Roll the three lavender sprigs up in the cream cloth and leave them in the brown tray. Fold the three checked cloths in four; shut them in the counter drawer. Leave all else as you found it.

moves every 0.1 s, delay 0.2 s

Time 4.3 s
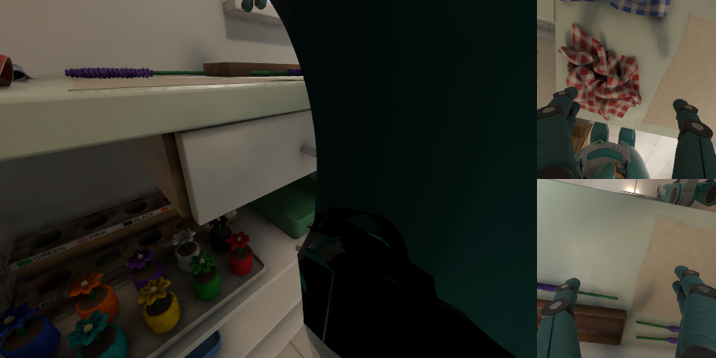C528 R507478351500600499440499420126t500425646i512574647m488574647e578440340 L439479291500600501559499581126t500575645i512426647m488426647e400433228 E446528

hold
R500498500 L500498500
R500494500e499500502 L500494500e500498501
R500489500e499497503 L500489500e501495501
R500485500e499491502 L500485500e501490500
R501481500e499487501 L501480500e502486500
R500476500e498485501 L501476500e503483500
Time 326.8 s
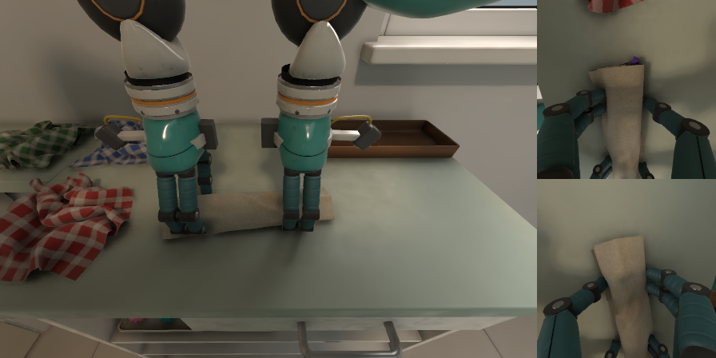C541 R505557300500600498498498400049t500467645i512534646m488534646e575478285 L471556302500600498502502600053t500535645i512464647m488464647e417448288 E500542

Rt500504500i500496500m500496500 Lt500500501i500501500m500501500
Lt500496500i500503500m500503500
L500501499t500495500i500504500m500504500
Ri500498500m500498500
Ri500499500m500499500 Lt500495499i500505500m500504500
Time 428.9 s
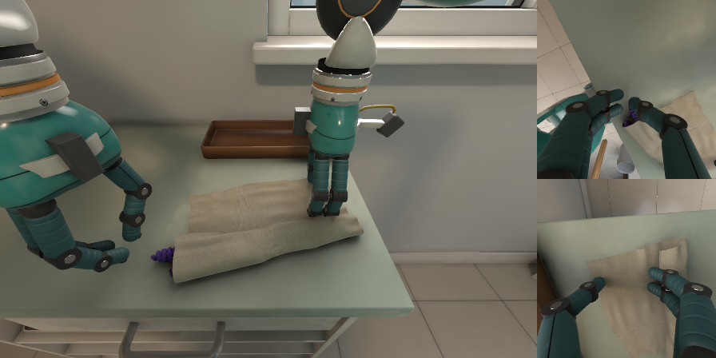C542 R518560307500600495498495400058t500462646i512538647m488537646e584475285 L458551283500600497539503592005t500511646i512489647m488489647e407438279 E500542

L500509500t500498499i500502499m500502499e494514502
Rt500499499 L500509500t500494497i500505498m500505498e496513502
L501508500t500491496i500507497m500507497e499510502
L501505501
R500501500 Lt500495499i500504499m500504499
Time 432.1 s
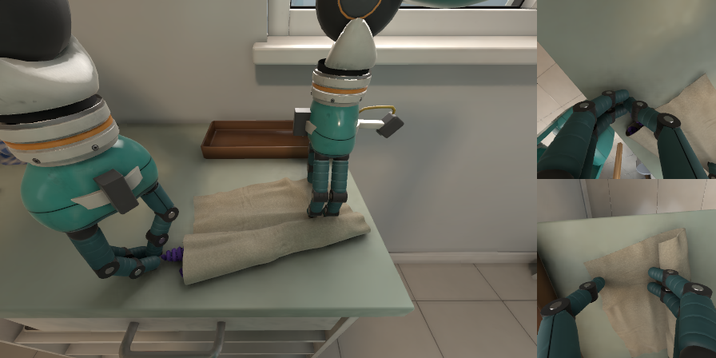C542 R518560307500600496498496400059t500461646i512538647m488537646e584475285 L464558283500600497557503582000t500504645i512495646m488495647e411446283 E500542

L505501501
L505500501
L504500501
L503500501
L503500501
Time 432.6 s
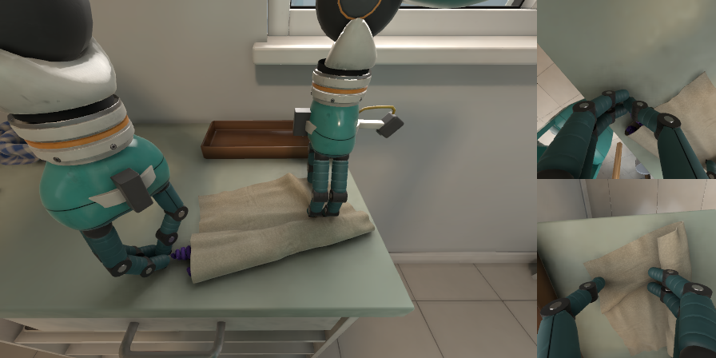C542 R518560307500600496498496400059t500461645i512537646m488537646e584475285 L466558283500600497557503582000t500504645i512495646m488495646e413447284 E500542

L503500501
hold
hold
hold
hold
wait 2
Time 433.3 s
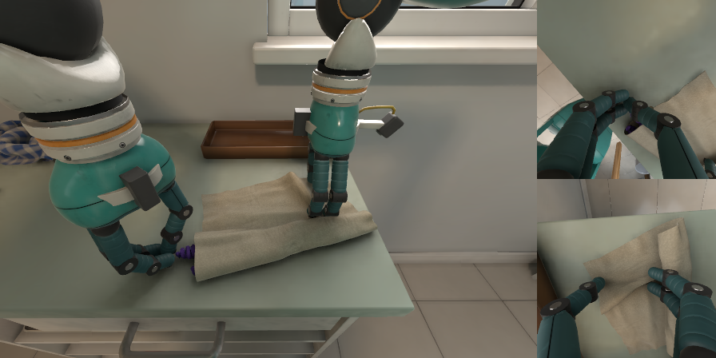C542 R518560307500600496498496400059t500461645i512537646m488537646e584475285 L468558283500600497557503582000t500504645i512495646m488495646e414447284 E500542

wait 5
R500500500502500500500
R500500499505500500500
R500499499507500500500
R500499499508500500500t500501500i500501501e502493500 Lt500497499
R500500499506500500500t500501500
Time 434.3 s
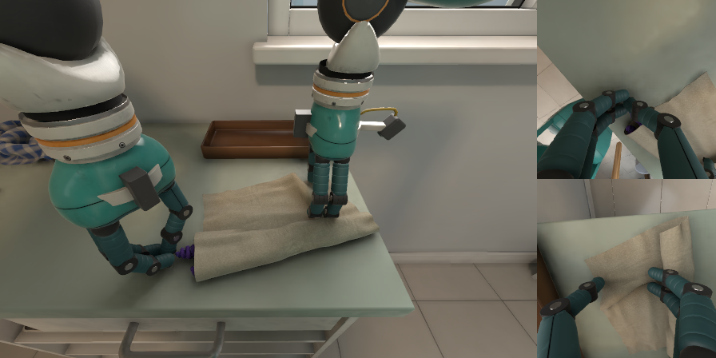C542 R518560307500600500498500400059t500461645i512537646m488537646e585475284 L468558283500600497557503582000t500504645i512495646m488495646e414447284 E500542

R500500499505500500500
Lt500498499
R499502499
R498502499
R497502499i500501500
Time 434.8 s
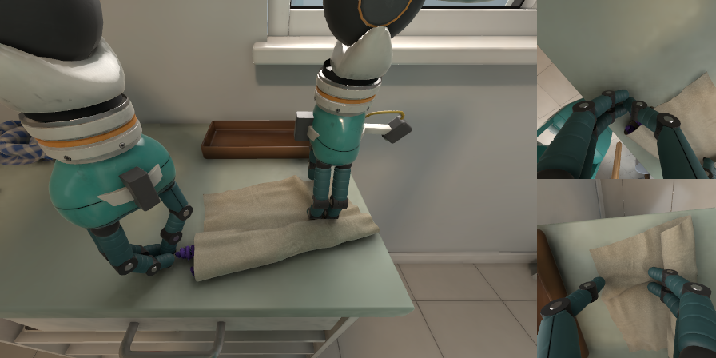C542 R518559307500600509498509400059t500461646i512538647m488537646e586472284 L467558283500600497557503582000t500504645i512495646m488495646e414447284 E500542

R496502499i500501500
R495502499
R495502499 Lt500497499i500503499m500503499
R495502499
R494502499i500502500
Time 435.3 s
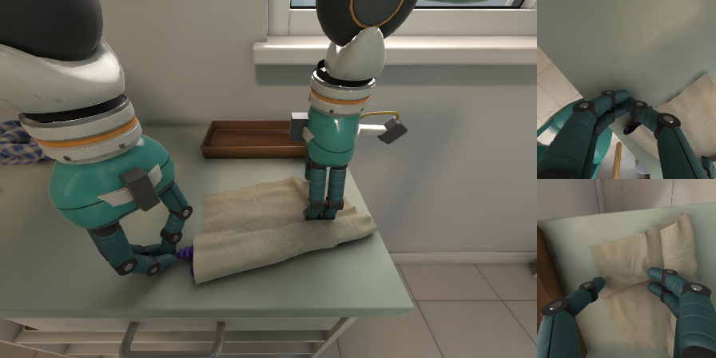C542 R516559306500600509499509400059t500461646i512537647m488537646e585473285 L467558283500600497557503582000t500504645i512495646m488495646e414447284 E500542

R494502499
R494502499
R494502499i500502500 Lt500496498i500504498m500504498
R494502499 Lt500495498i500505498m500505498
R495502499 Lt500495497m500506498
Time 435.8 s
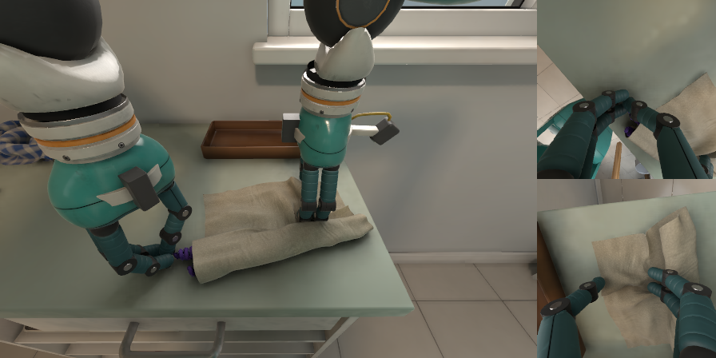C542 R514559306500600509499509400059t500461646i512537647m488537646e583473286 L467558283500600497557503582000t500503645i512495646m488494647e414447284 E500542

R495502499 Lt500494497i500506498
Lm500507497
R497502499 Lt500494497i500506497
Rm500501501 Lt500495498i500505498
Ri500503501 Lt500494497i500506497
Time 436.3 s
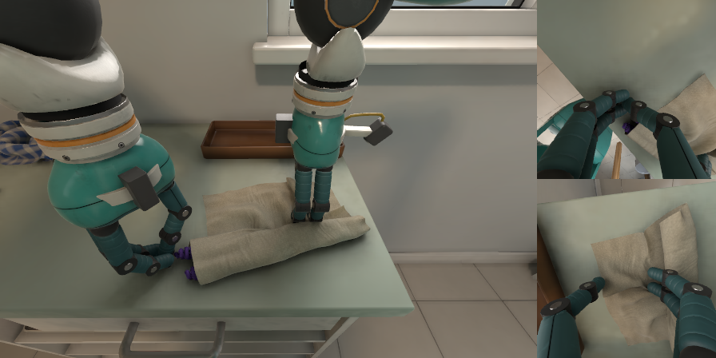C542 R512559305500600509499509400059t500461646i512537646m488537646e581474286 L467558283500600497557503582000t500502645i512496646m488495646e414447284 E500542

hold
hold
hold
Ri500502500
hold
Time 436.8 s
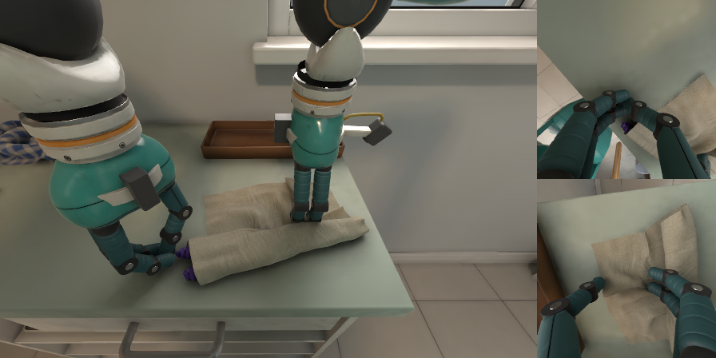C542 R512559305500600509498509400059t500461646i512538647m488538647e581474286 L468558284500600497557503582000t500503645i512496646m488495646e414447284 E500542

Lt500499499i500502499m500502499
Rm500501500
Li500501499
hold
R500501500 L499500500t500495498i500504499m500505499
R500498500499500500500 L497499500t500491496i500508497m500508497
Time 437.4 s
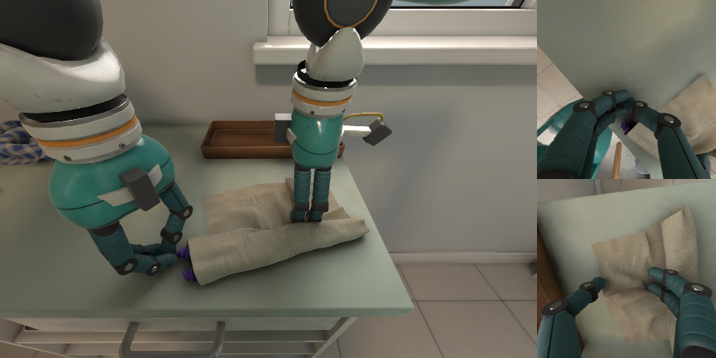C542 R512559305500600509498509400059t500461646i512538647m488538647e581474286 L467558283500600497557503582000t500504645i512495646m488495646e414447284 E500542

R499495500497500500500i500501500m500499500 L496497499t500487493i500511495m500511495
R499491501496500500500i500499500 L496495499500499500500t500489495i500509496m500509496e498493498
R500489501496500500500t500501500i500499500m500499500 L496493500500498500500t500491495i500508496m500508496
R501489501497499500500t500506499i500495499m500496499 L498491501500496500500t500496498i500503498m500503498
R502488502498499500500t500503500i500496500m500497500 L500487502500494500500t500505500i500497500m500497500
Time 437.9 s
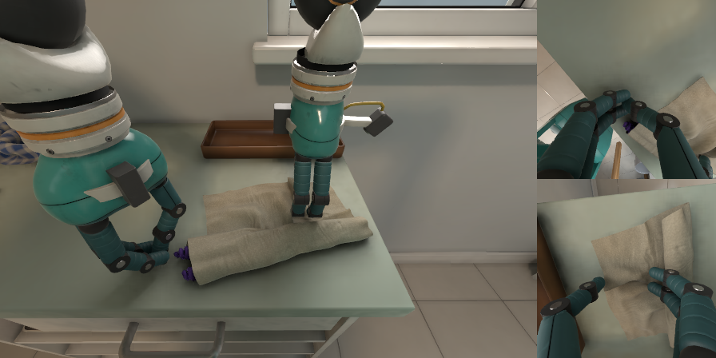C542 R512556305500600504498504400060t500461646i512539647m488538647e581472286 L466556283500600497556503583000t500502644i512497646m488497646e413445284 E500542

R503488502498499500500t500507499i500494499m500494499 L501484504500493501500t500510501i500492501m500492501
R503488502499499500500t500500501i500499500m500499500 L502484506500491501500t500508501i500494501m500494501
R503491502499498500500t500503500i500498500m500498500 L502487507500490501500t500508502i500493501m500493501
R503493502498498500500t500500501i500500501 L503490508499489500500t500506500i500495500m500495500
R504495503498498499500t500504499i500498500m500498500 L504494509499489500500t500505500i500495500m500495500
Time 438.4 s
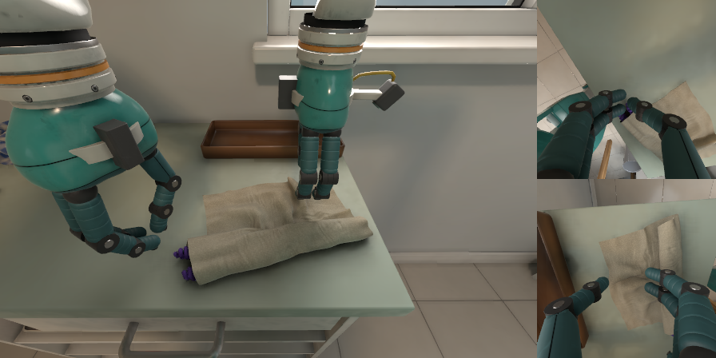C542 R513549306500600501501501400050t500466645i512534646m488533646e582469286 L466548285500600497545503589003t500510645i512491647m488491647e411440282 E500542

R504496503499497499500t500501500i500499500m500500501 L506497510500489501500t500505500i500495500m500495500
R505497503499497500500t500504499i500497500m500498500 L509498512500487501500
R505498503499497500500t500509498i500493499m500493499 L511498514500486500500t500504500i500496500m500496500
R505498503499496500500t500502500i500496500m500496500 L513499516500486500500i500497500e513500504
R505498503499496500500t500505499i500496499m500495499 L513499516500485501500t500504500i500496500m500496500
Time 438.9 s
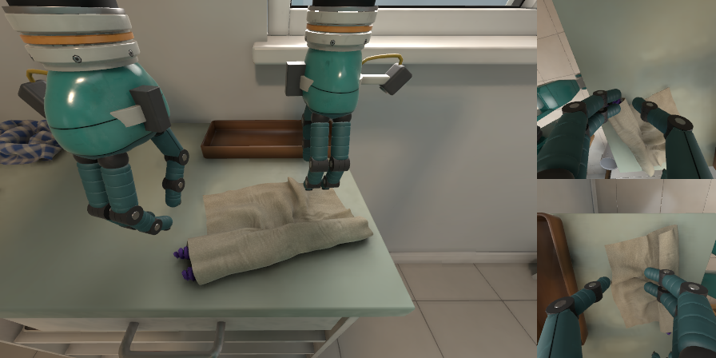C542 R515547308500600499505499400045t500470645i512532646m488532647e583467286 L470545291500600496523504597016t500517646i512484647m488484647e413439282 E500542

R506498503499496500500t500498502i500500501m500500501 L514499516500486501500
R506500503498497500500t500502500i500498500m500498500 L514500515500486500500t500504500i500496500m500496500
R505499503499497500500t500499501i500501501m500500501 L513500515500487500500
R504499502500497500500t500502500i500498500m500498500 L512500514500489500500t500504500i500496500m500496500
R503499502500497500500t500508498i500493499m500493499 L510500511500491500500
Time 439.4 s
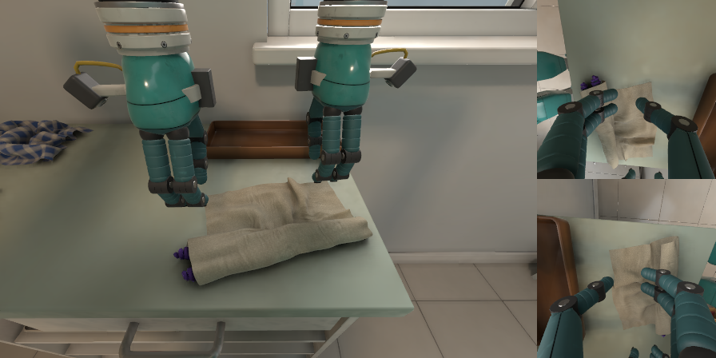C542 R518546309500600496512496401037t500474645i512528646m488527646e585467285 L477545299500600496496504600025t500522646i512480647m488480647e420441284 E500542

R502500502t500501500i500496500m500497500 L508500508500493500500
Rt500507499i500494499m500494499
Rt500497501i500500501m500501500 L501500501
hold
hold
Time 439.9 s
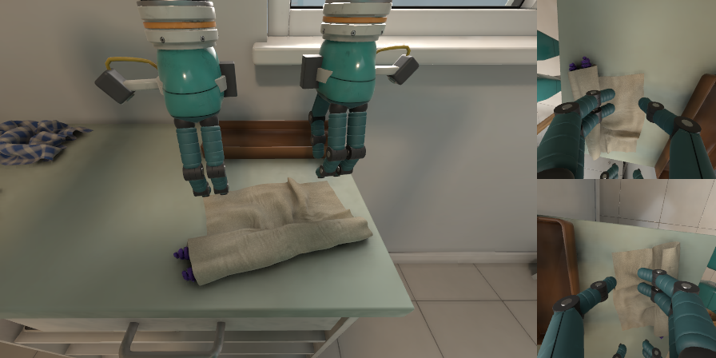C542 R519546310500600496516496401026t500479644i512522646m488522646e586467285 L481545304501600495484505599032t500525646i512476647m488476647e424442286 E500542

R500504499i500501500 L501504501500498500500
R500509498 L502509501500497500500
R500514498 L503513502500495500500
R500515498 L503514503500494500500
R500516498 L503516502500494500500
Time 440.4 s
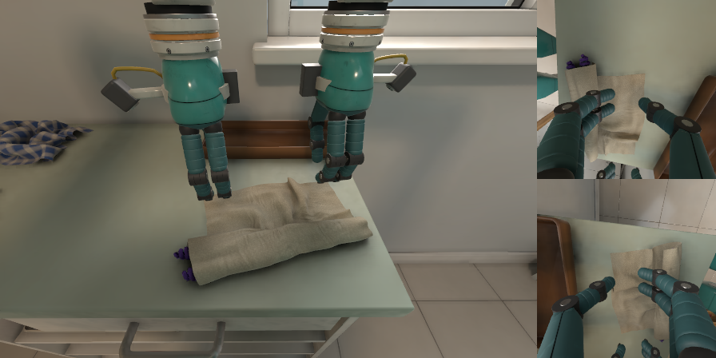C542 R519549310500600496516496401031t500476645i512524647m488524646e586468285 L482548304501600495481505598032t500525646i512476647m488476647e425444286 E500542

R500515499 L503516501500495500500
R500513499 L503514501501496500500
R500512499e497503501 L502511501501497500500
R500510499 L501509501
R500507500 L500507500
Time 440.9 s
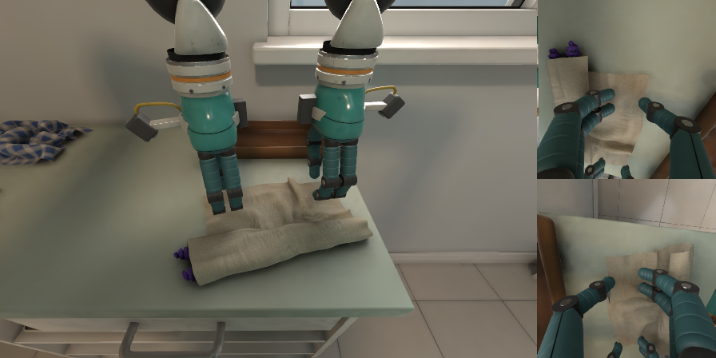C542 R519557309500600496516496401031t500476645i512524647m488524646e585473285 L483556305502600496471504596032t500525646i512476647m488476647e428449288 E500542

R501506500 L500506500
R501505500 L500505500
R500504500 L500504500
R500503500499500499500t500501501i500498500m500498501 Li500501500m500501500
Rt500503500i500497499m500498500 L500503500499500500500t500496499i500504499m500504499
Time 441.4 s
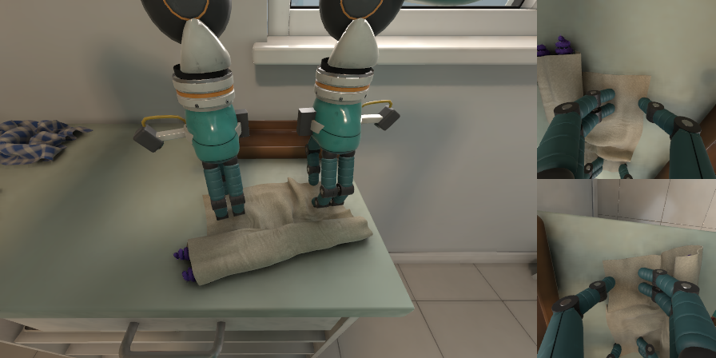C542 R519560309500600496516496401031t500476645i512524647m488524646e584474285 L483559306501600496471504596032t500525645i512476647m488476647e429451289 E500542

R500503500t500510497i500491497m500492498 Lt500490497i500508497m500509497
R500503501t500519493i500484495m500485495 L499503500t500482494i500514495m500515495
R500502501t500524489i500480493m500480493 L499502501t500477490i500518493m500518493
R500500502499500500500t500519492 L499501502499500500500t500481492i500516495m500516495
R499499502t500510497i500490498m500490498 L499499503t500488496
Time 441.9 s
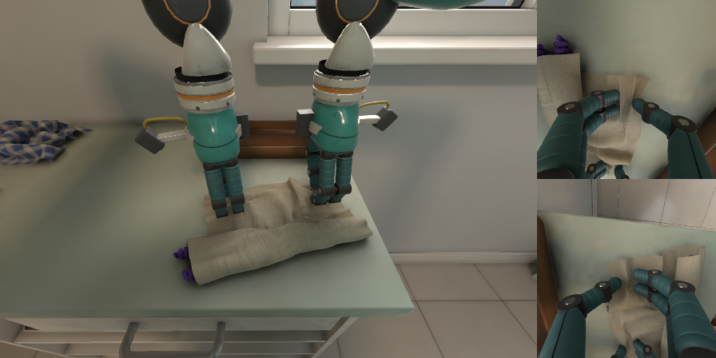C542 R519561309501600496516495401008t500489641i512513643m488514644e584474285 L483559306501600496471504595010t500513641i512486643m488486644e429452289 E500542

R499500502499499500500t500503501i500495500m500497500 L499500502499500499500t500496500i500505500m500506499
Rt500500502i500496500m500498501 L500500501498500499500t500497500i500504500m500505499
R500500502499500500500t500499502i500497500m500499501 L500500501t500499501i500503500m500504500
R500500502498500500500t500498502i500498500m500500501 L500501502499500500500i500503500
R500500502t500498502 L499501502499500500500
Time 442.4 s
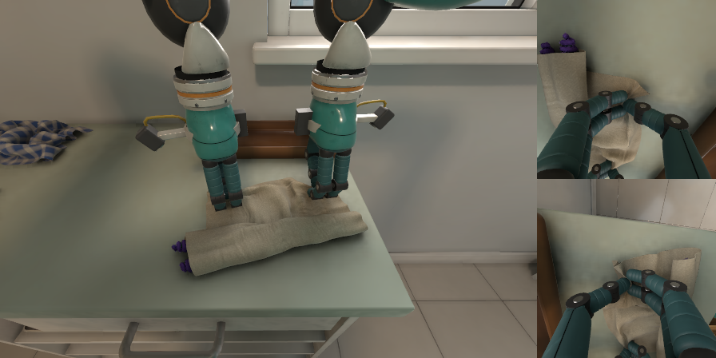C542 R519561310501600494516494402000t500496640i512508644m488507643e583475285 L483559307502600494471507595000t500504639i512493643m488493643e428453289 E500542

R500501502499501500500t500500501i500498500m500499500 L499501502499500500500t500496499i500505499m500506498
R500501502i500497500m500498500 L499501502499500500500t500495499m500507498
R500501502499500499500t500504499i500496499m500496499 Lt500492497i500508497m500509497
R499501502t500509496i500491497m500492497 L499502502499500500500t500488494i500511495m500512495
R499501502499500500500t500512494i500489495m500490496 Lt500486493i500513494m500514494
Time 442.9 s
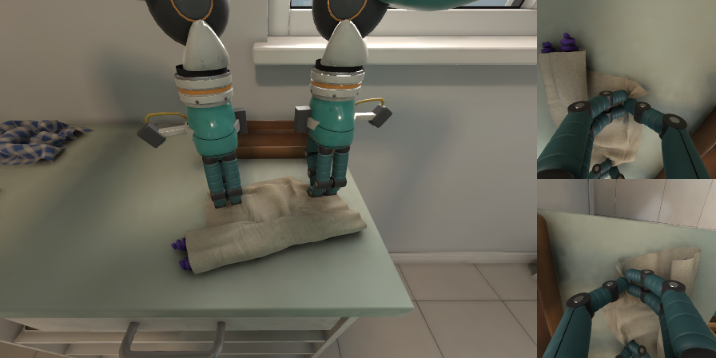C542 R519561311501600492516492402000t500494642i512507645m488507644e582475285 L483559308502600492471509595000t500505641i512494644m488493644e428454289 E500542

R500501502t500516491i500485493m500486494 L499502502t500485492i500514494m500515493
Rt500517490i500484492m500486493 L499502502500500500500m500516493
R500501501m500486493 Lt500485491i500514493
Li500515493
Lt500484491
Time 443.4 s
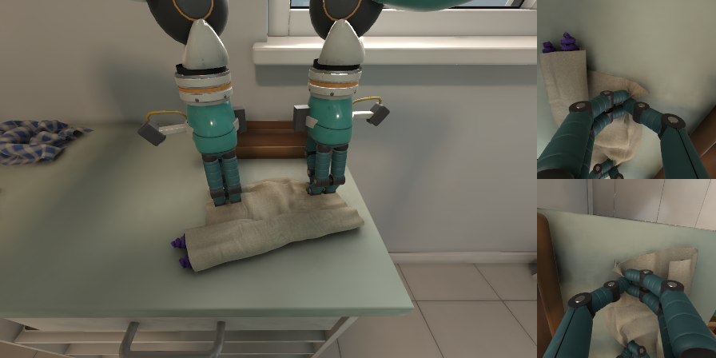C542 R519561312501600491516490402000t500496642i512506644m488506644e581476286 L482559308503600491471510595000t500504641i512494644m488493645e428455289 E500542

hold
hold
Lm500516492
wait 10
R500499501 L499501501500501500500
R500497501 L498498501501502500500
R500495501501501500500 L496496501501502500500
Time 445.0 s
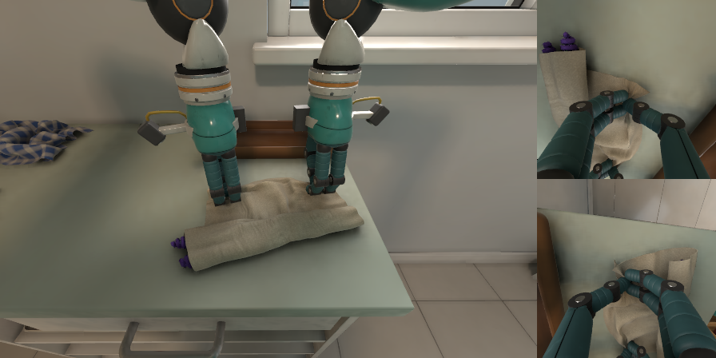C542 R519561312501600491516490402000t500496642i512506644m488506644e581476286 L482559308503600491471510595000t500504641i512494644m488494645e428455289 E500542

R500494500502502500500 L496494501501503500500
R500495500502502500500i500485493 L496494501501504501500
R500496500501502500500 L496496501502504501500
R500498501501502501500 L496499502501504500500
R499500501501503501500m500485493 L496500504501504500500
